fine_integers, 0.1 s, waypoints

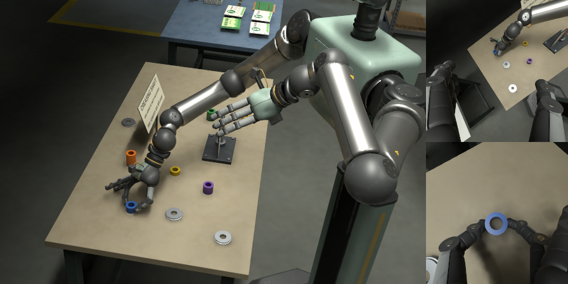R 658 -175 869, 55 31 -78, 51 -86 1, 27, tips 0 -24 144, 23 101 131, 0 21 146, -23 101 131. L 428 50 1300, 44 -51 -74, -89 -36 -27, 126, tips 0 76 145, 23 -74 147, 0 -74 147, -23 -74 147. Base. Camera 954 1088 2065, -33 -74 -58, -93 36 7
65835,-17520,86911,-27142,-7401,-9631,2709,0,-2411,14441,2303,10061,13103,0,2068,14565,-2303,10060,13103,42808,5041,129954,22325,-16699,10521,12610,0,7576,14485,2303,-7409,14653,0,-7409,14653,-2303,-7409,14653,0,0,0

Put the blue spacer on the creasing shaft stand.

65840,-17440,89381,-27092,-7420,-9691,1209,0,628,12974,2303,9227,13797,0,-2246,11924,-2303,9226,13797,42826,5059,129950,22322,-16702,10536,12610,0,7576,14485,2303,-7410,14652,0,-7410,14652,-2303,-7410,14652,-4,-24,-2
